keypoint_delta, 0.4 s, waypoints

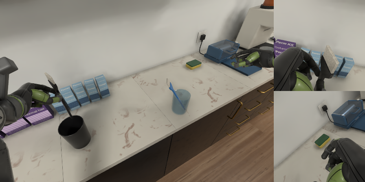R 398 329 531, -80 50 34, 44 10 89, 33, tips 15 14 109, 15 80 111, 6 44 74, -10 40 66, -21 39 59. L -279 283 317, 44 68 59, 78 4 -63, 0, tips 18 -35 106, 19 -56 108, 6 -44 66, -10 -42 59, -21 -41 53. Camera 559, -5 67 74, 100 7 0

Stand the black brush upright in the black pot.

R500500500498500497503501505t500499501i500500499m500500500r500500500l500500500 L484510489501491510507492503t500498499i501504498m500500500r500500500l501500499
